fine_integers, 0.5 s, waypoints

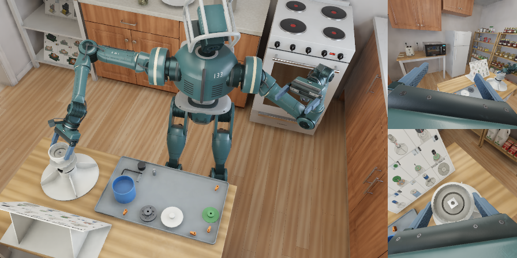R 432 -594 203, 51 -37 -78, -57 -82 1, 91. L 376 329 578, 78 -62 -7, -62 -76 -17, 110. Base. Camera 1250 37 1394, -65 -4 -76, -11 99 4
43240,-59404,20295,26548,-8277,9287,9056,37579,32864,57794,18975,-8500,18776,11000,0,0,0

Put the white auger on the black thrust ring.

43147,-59426,19397,26530,-8267,9223,8300,37589,32852,57823,18973,-8500,18779,11000,1,11,3
